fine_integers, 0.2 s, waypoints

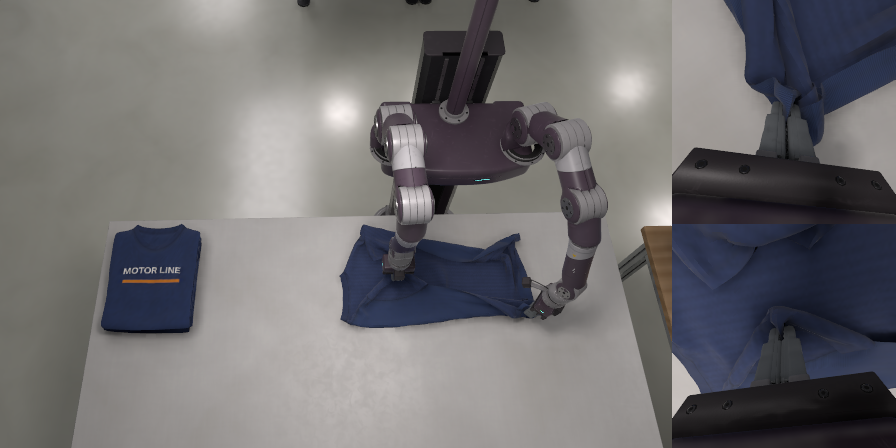R 345 -164 46, 0 1 -100, -2 100 1, 4. L 464 248 44, 3 -20 -98, -78 60 -15, 7. Base. Camera 967 -342 1732, -43 -1 -90, 0 100 -1
34473,-16385,4557,-244,31370,83,389,46383,24766,4360,13393,-27592,3019,657,0,0,0

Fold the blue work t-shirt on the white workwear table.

36199,-16479,6286,-243,31189,18,64,46938,25076,5361,13383,-27601,3009,313,24,-4,5
